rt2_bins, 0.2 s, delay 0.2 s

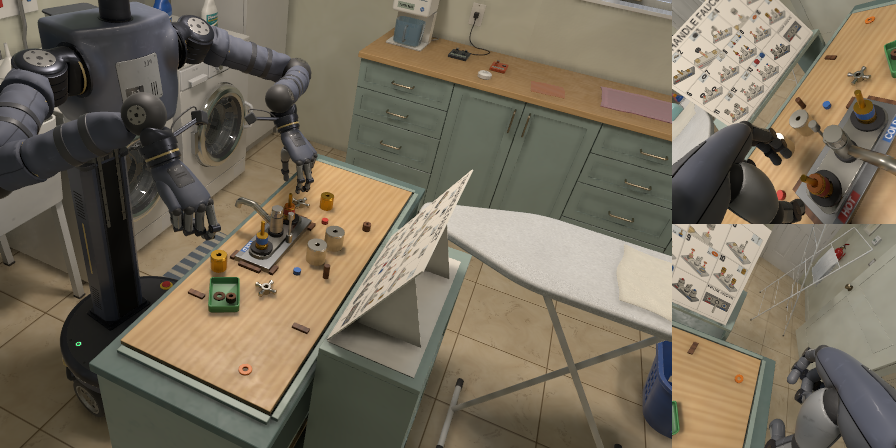R 607 -302 1160, -2 0 -100, 99 -11 -2, 28, tips 16 16 108, 16 75 108, 6 44 74, -10 40 66, -21 39 60. L 495 165 1008, 0 0 -100, -96 27 0, 49, tips 15 -15 124, 24 -79 126, 6 -79 126, -10 -43 60, -21 -39 54. Base. Camera 1193 -857 1774, -39 72 -58, 83 55 12

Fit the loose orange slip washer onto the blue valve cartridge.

0 145 130 96 128 129 124 202 128 131 127 129 124 126 128 128 126 128 128 126 127 128 126 133 163 117 128 128 128 116 128 128 128 128 128 128 128 128 128 128 128 129 128 128 129 128 128 128
